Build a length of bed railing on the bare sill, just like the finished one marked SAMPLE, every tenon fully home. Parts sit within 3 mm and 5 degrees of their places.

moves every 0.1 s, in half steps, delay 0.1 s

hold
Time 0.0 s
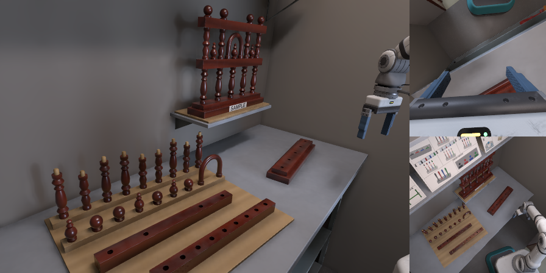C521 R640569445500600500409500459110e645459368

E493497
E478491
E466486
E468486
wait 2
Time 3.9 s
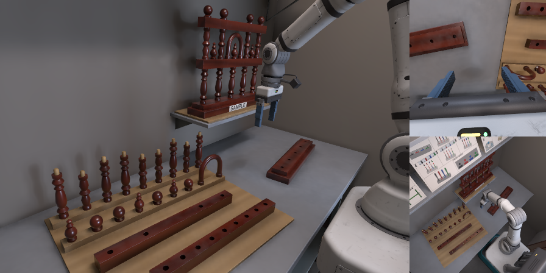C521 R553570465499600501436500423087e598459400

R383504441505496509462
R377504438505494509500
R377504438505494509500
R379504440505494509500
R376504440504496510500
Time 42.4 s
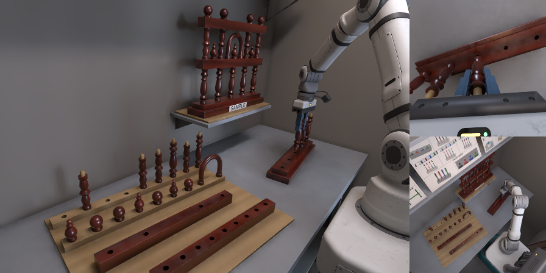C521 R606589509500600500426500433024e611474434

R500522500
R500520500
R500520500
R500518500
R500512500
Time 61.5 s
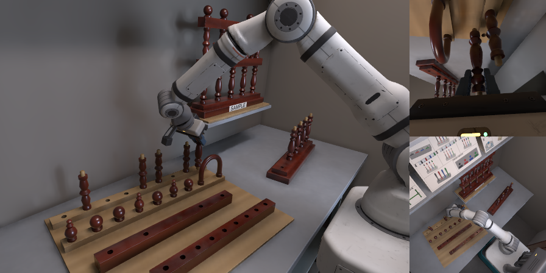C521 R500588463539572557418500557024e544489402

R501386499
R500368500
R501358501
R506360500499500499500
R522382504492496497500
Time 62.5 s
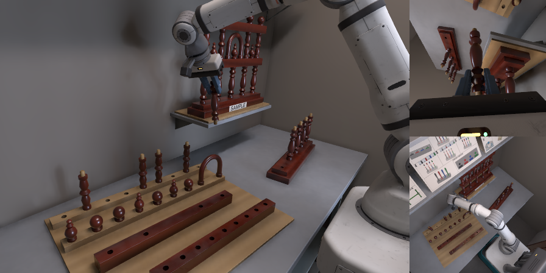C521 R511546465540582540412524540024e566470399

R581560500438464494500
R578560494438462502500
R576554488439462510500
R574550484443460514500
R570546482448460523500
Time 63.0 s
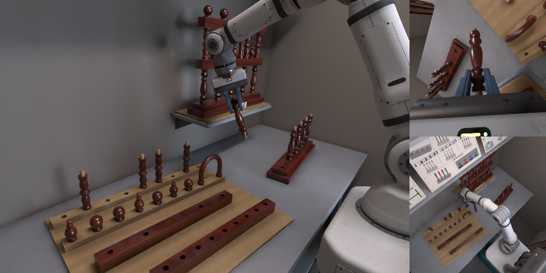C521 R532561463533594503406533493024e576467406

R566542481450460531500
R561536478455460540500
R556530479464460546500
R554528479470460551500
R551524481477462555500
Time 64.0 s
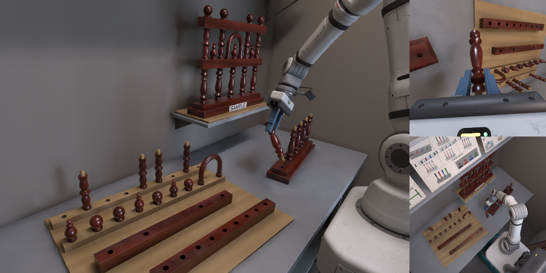C521 R560575456463587468446452431024e602461410

R559508512547484549500
R569508516556488541500
R577510517562492530500
R583514511563496516500
R583518509558500504500
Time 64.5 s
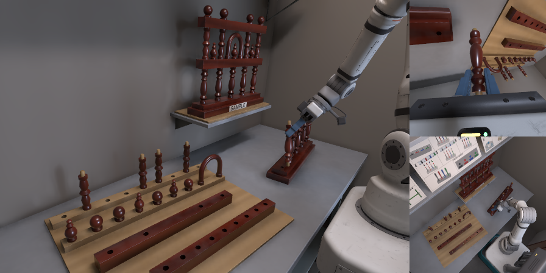C521 R577578459435576500470474408024e614458404

R561518507543500499500
R534518505527500500500
R511512503513500499500
hold
R500500500501498499500
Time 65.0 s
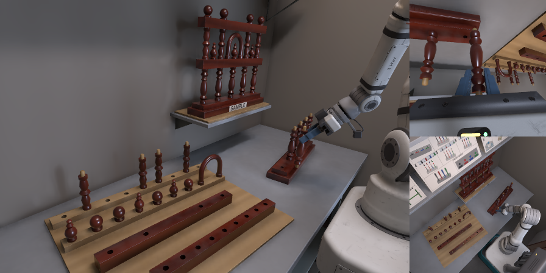C521 R588582460434572521469500405024e620458403

hold
R500500500
R499500501
R488502511
R477506526
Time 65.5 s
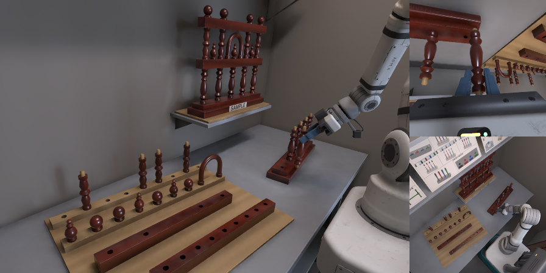C521 R588582460434573521470500405024e620458403

R468508539
R464510546
R467514541
R474516531
R486518518
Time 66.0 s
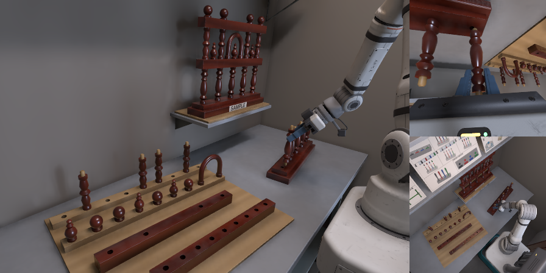C521 R580585470434573520470500405024e617461411

R496522504
R500522500
R501522499
R500520500
R500520500
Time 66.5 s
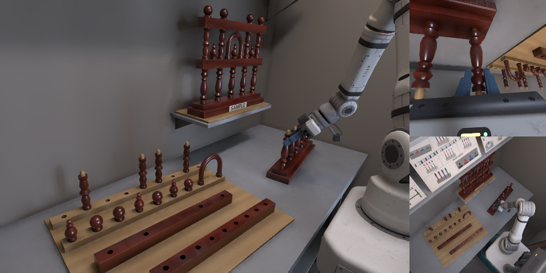C521 R579590471434573521470500405024e616463417

R500512500
hold
hold
R500500500500500500500
hold
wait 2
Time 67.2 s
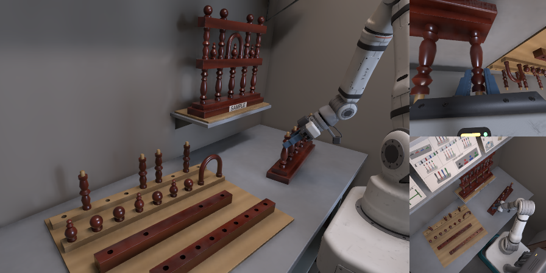C521 R579592472434572521470500405024e617465420

R500500500500500500528
hold
hold
hold
hold
hold
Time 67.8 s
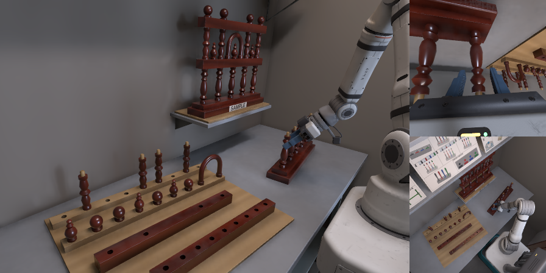C521 R579592472434572521470500405051e617465420

hold
R500486500
R500468500
R497440497
R492420494499500499500
R478418482487504498500
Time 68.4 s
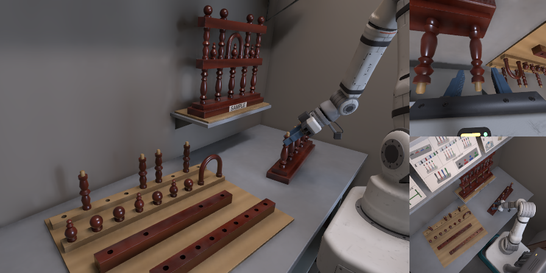C521 R579585471434572521470500405052e616462414

R462434470472510496500
R446474457454516493500
R438510449442522490500
R434534441438526485500
R431542433442530480500
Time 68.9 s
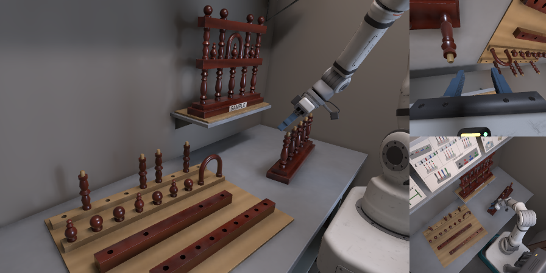C521 R568574463440579506459476412052e612457399

R432544427446534473500
R436544426449538468500
R440542425454540464500
R445540423460542461500
R447540424468544456500
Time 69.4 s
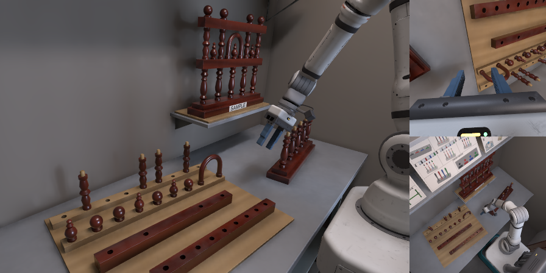C521 R551585445459590482428456447052e601459404

R450540424477546453500
R452538422485550454500
R453538421492554456500
R453536418502556458500
R452536417508556461500
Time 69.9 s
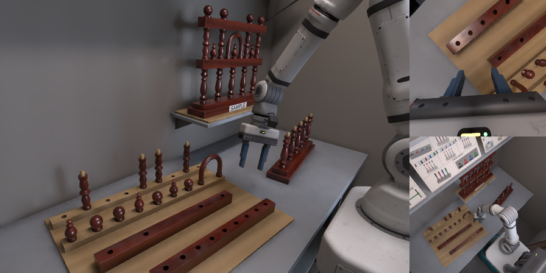C521 R539595425488597477402485490052e585462402

R452534414515558465500
R455534411520560471500
R455534406525560477500
R454532404529560485500
R457530404527556494500
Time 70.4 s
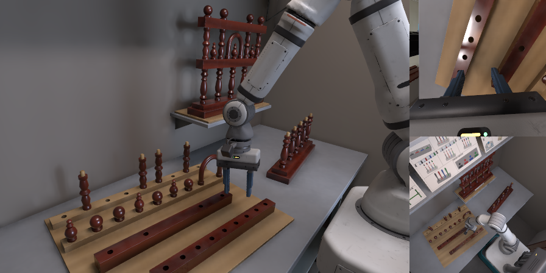C521 R526605403509599492409511539052e568467390

R464530409525550501500
R474526429520538504500
R482522457514526504500
R492514483505514503500
R499506496501506501500
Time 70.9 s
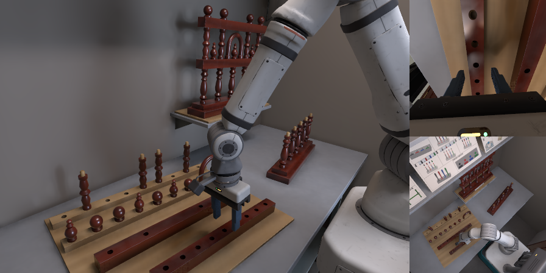C521 R518612383511599509430501572052e557472375

hold
hold
R501520499
R500540497
R500548497
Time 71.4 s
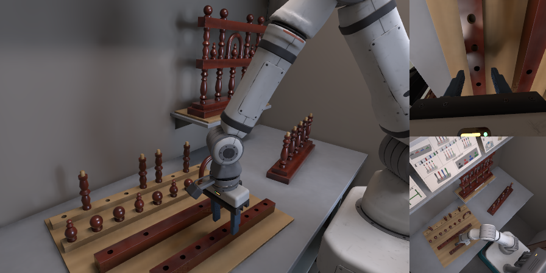C521 R518614382510599510432500573052e555473375

R499540499
R500522500
R500508500
hold
hold
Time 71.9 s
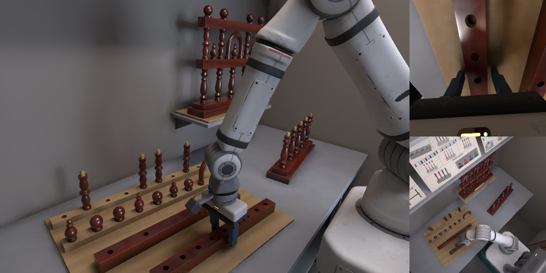C521 R518622382510599510432500573052e549478375

R500500500500500500460
R500500500500500500460
R500500500500500500460
R500500500500500500460
R500500500500500500460
hold
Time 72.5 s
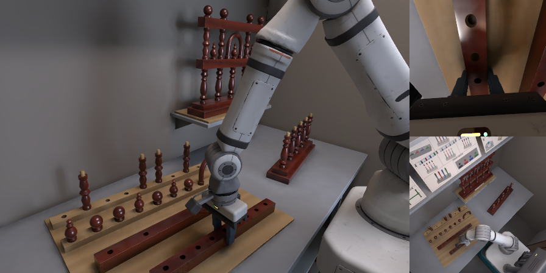C521 R518622382510599510432500573034e549479375

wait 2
R500488500
R500472500
R501466501
R503478500
hold
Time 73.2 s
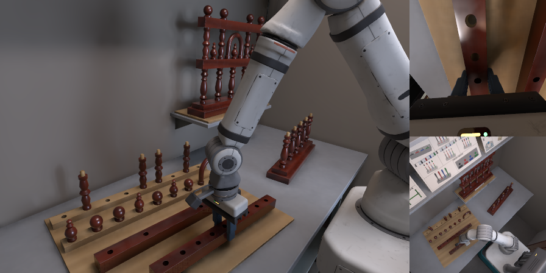C521 R518618382510599510432500573034e552476375

hold
R500478500
R500452500
R500418500
R501394499
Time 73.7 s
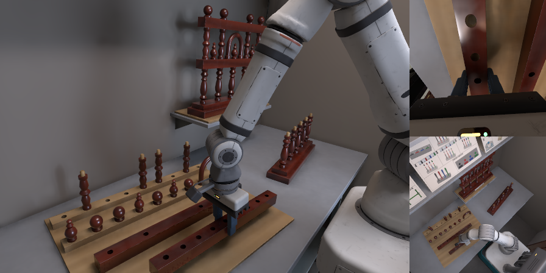C521 R518613382510599510432500573034e556473375

R501374501
R505368509500498500500
R521376535500496500500
R538394566500494500500
R554430596500494500500
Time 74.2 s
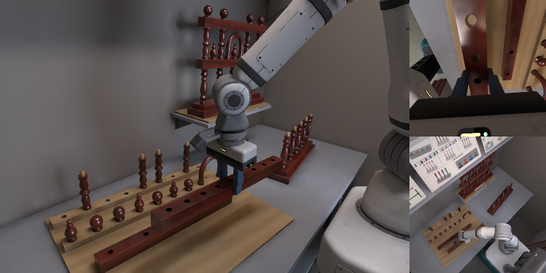C521 R519583385510599510431500572034e580460375

R562462614500494500500
R566484621501494499500
R567492625501494499500
R568496624501496499500
R569498624501496499500
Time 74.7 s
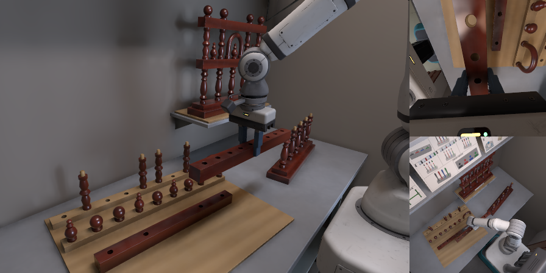C521 R535573412509599510427500568034e597455381

R568496624501494499500
R568496627
R568496627503496500500
R568498627503494500500
R570496625
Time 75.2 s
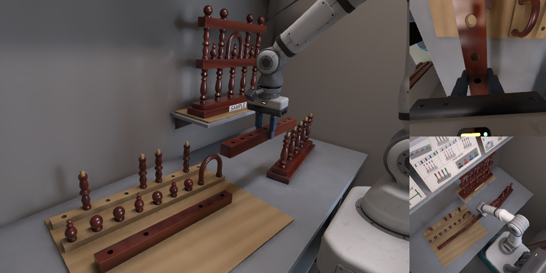C521 R552572444508599509424500565034e600456388

R570496625501496499500
R568496627501494499500
R567496625501494499500
R570496625501496499500
R570498625501496499500
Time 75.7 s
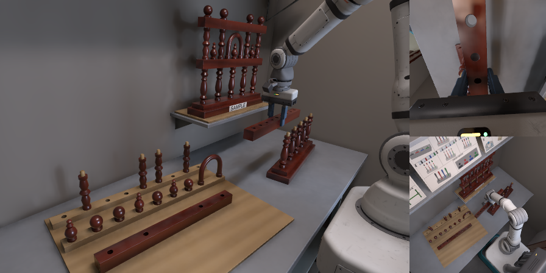C521 R570571475508599510421500561034e600459402

R570498625501494499500
R568498624
R563498615503496500500
R556502601503496500500
R541506576
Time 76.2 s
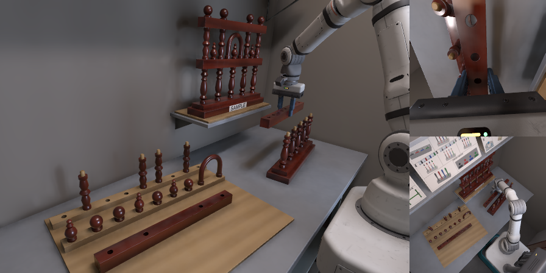C521 R587571506507599510418500558034e603466421

R527510551501498499500
R511508525
R504502507
hold
hold
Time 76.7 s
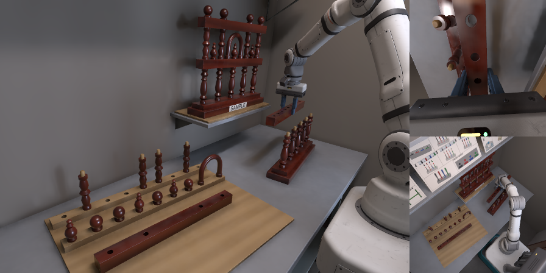C521 R593573518508599511417500556034e604471430

R513500491
R526500482
R537500475
R540500475
R540502475
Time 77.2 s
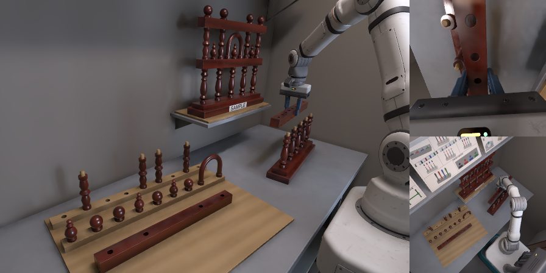C521 R598573514507599511417500556034e606470427

R537502475
R529502479
R521506487
R510508493
R504510496
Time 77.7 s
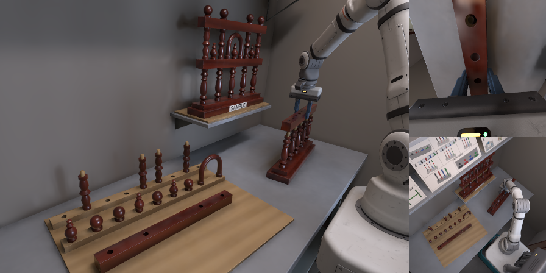C521 R606575509507599511417500556034e610467424

R501512499
R500514500
R500516500
R500516500
R500514500
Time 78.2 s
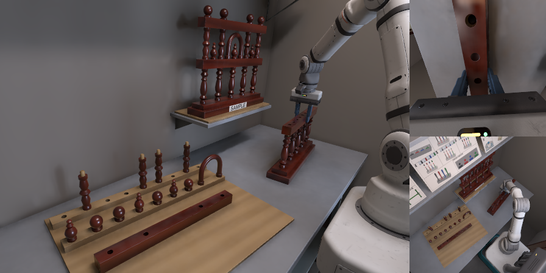C521 R606578509508599511417500556034e610468425

R500512500
R500506500
hold
R500504500
hold
